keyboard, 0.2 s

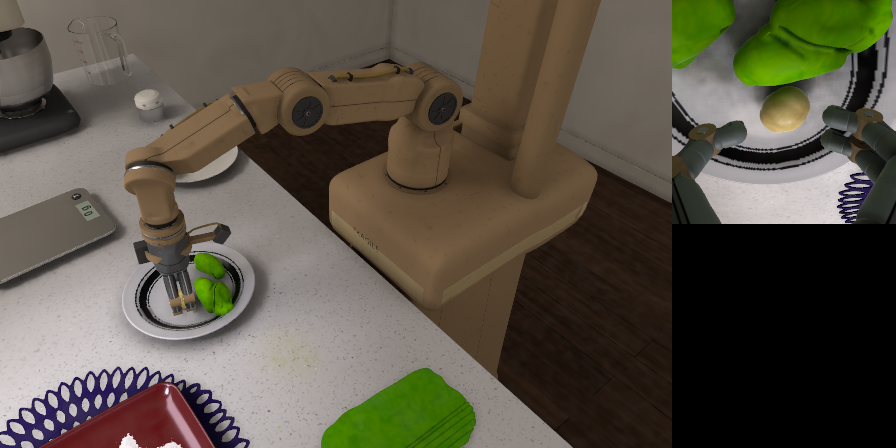R -243 624 552, -3 100 -2, 40 0 -92, 48, tips 0 -32 109, 10 31 109, -10 31 109. Camera 654, 0 66 75, 100 0 0

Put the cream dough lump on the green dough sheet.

> f15 x3 thumb 0 1 0 index 0 -2 0 middle 0 -1 0
